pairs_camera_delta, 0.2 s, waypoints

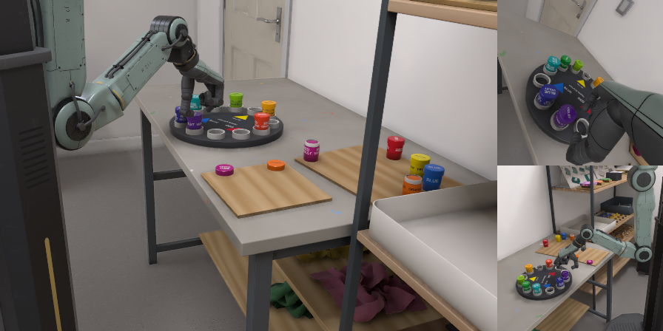R -129 -136 1334, -3 92 39, 62 -28 73, 31, tips 22 21 131, 22 91 132, 8 53 88, -14 49 78. Base. Camera 1273, 3 -92 -39

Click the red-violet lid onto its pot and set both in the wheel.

position x=+20 y=+12 z=-37 rotation rx=+0.1 ry=-3.2 rz=-1.3 grip=-1 thumb thumb_x=+0 thumb_y=+0 thumb_z=+0 index index_x=+0 index_y=+0 index_z=+0 middle middle_x=+0 middle_y=+0 middle_z=+1 ring ring_x=+0 ring_y=-1 ring_z=+2 | base forward=+0 left=+0 turn_left=+0.0
